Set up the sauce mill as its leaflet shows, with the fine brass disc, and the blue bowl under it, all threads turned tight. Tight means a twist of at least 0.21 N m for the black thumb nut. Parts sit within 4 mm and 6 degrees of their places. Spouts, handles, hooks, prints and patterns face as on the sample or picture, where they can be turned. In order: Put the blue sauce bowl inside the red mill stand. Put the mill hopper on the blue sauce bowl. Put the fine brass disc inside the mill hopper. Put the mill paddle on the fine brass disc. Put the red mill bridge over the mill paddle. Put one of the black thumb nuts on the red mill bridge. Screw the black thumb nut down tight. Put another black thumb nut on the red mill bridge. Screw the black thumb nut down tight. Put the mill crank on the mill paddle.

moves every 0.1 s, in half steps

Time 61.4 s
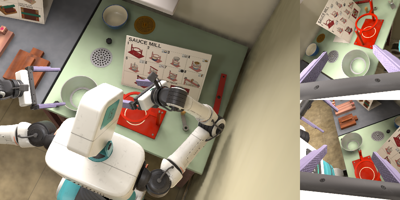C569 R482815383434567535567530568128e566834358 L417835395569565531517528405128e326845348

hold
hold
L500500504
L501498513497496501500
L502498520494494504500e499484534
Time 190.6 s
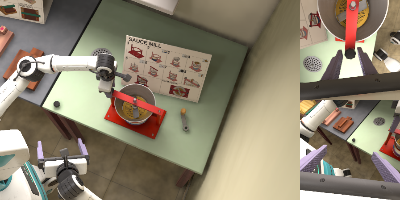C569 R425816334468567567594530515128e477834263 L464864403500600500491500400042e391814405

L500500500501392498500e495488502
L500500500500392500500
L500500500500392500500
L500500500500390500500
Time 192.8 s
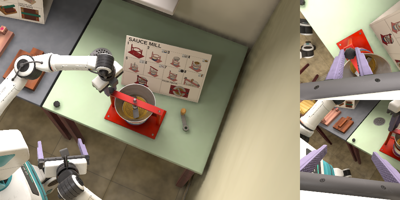C569 R425816333468567567594530515128e477834262 L464864403500600500575500566029e390811405

L500500500500606500500
L500500500500610500500
L500500500500610500493
L500500500500608500504
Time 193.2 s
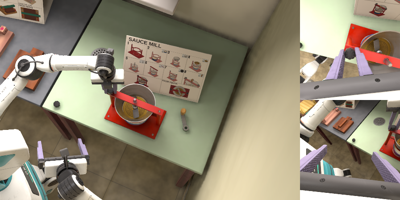C569 R425816334468567567594530515128e477834262 L464864403500600500600500492029e391812405

L500500500500608500500
L500500500500610500500
L500500500500610500500
L500500500500608500500
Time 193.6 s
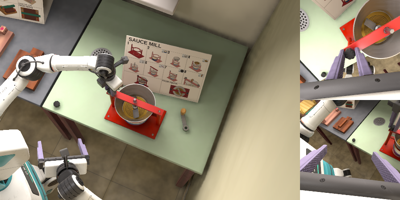C569 R425816333468567567594530515128e477834262 L464864403500600500562500422029e391814406

L500500500500608500500
L500500500500610500500
L500500500500610500500e498498499
L499500502500608500500
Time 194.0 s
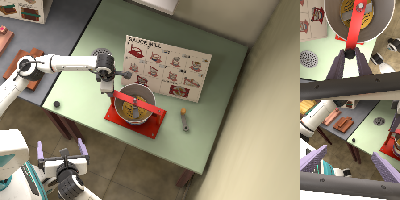C569 R425816334468567567594530515128e477834262 L464864403500600500486500401029e391814406

L499500502500608500500
L499500502500608500500
L499500502500610500500
L499500502500610500500
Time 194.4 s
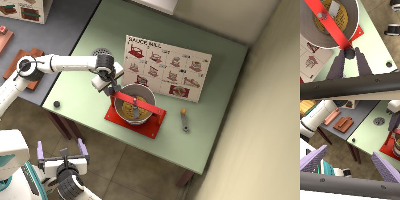C569 R425816333468567567594530515128e477834263 L464864403500600500418500443029e391815406

L499500502500608500500
L499500502500608500500
L499500502500610500500
L499500502500610500500
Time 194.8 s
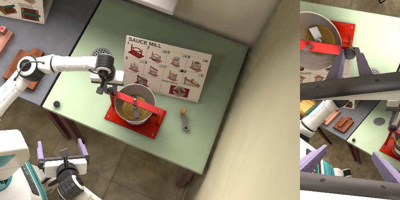C569 R425816333468567567594530515128e477834263 L464864403500600500402500521029e391816406

L499500502500608500500
L499500502500608500500
L499500502500608500500
L499500502500604500500
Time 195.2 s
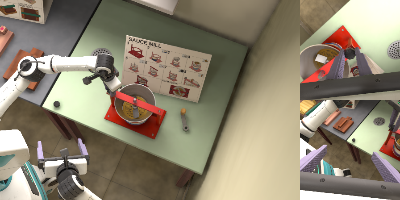C569 R425816333468567567594530515128e477834263 L464864403500600500448500585029e391817406

L500500500500580500500
L500500500500552500500
L500500500500526500500
hold
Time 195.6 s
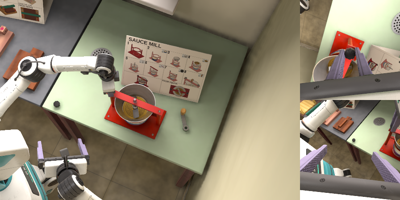C569 R425816333468567567594530515128e477834263 L464864403500600500488500599029e392817406

hold
L500500500500494500513
L500500500500482500500
L500500500500446500500
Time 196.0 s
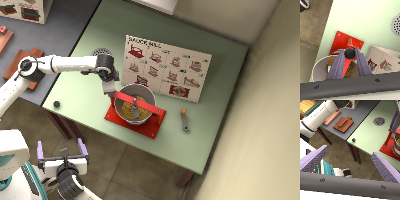C569 R425816333468567567594530515128e477834263 L464864403500600500482500598029e392817406

L500500500500410500500
L500500500500394500500
L500500500500392500500
L499500502500392500500e498490499
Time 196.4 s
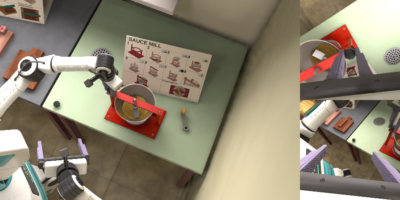C569 R425816333468567567594530515128e477834263 L464864403500600500421500562035e392817406

L500500500500392500500
L500500500500390500500
L500500500500390500500
L500500500500392500500
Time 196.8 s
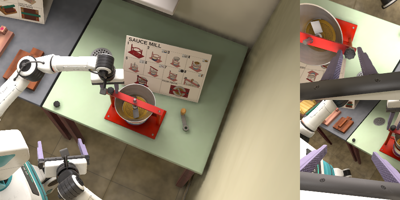C569 R425816333468567567594530515128e477834263 L464864403500600500401500485042e391815406

L500500500500392500500
L502500501500392500500
L502500501500392500500
L501500498500390500500
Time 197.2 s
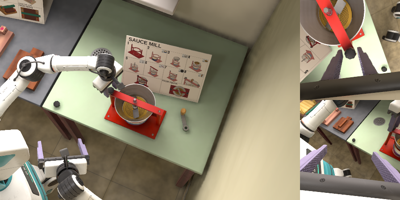C569 R425816333468567567594530515128e477834263 L464864403500600500443500418042e391815405

L500500500500390500500
L500500500501392498500
L500500500501392498500
L498500499500392500500
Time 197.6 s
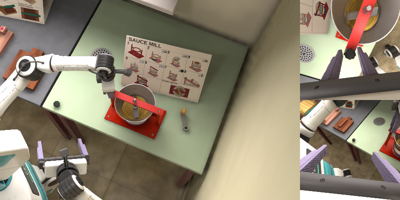C569 R425816334468567567594530515128e477834263 L464864403500600500521500402042e391814406

L500500500500390500500
L500500500500390500500
L500500500500392500500e499488497
L500500500500392500500
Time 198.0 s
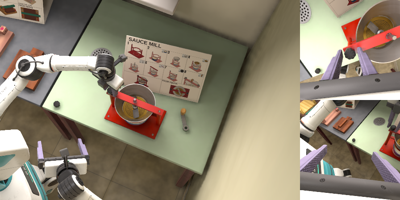C569 R425816334468567567594530515128e477834263 L464864403500600500586500448042e391813406

L500498500500392500500
L500500500500390500500
L500500500500390500500
L500500500500392500500
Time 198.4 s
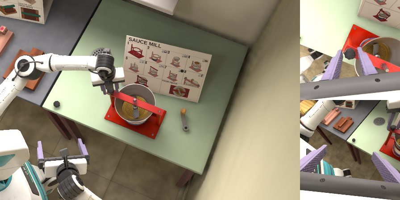C569 R425816334468567567594530515128e477834263 L464864403500600500596500527042e390811405

L500500500500396500500
L500500500500420500500
L500500500500450500500
L500500500500476500500
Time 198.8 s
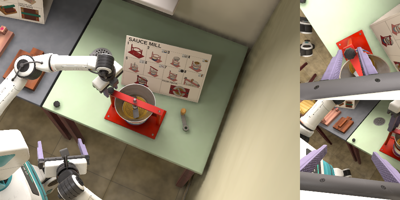C569 R425816333468567567594530515128e477834262 L464864403500600500564500577042e390810405

hold
hold
L500500500500506500482
L500500500500518500500
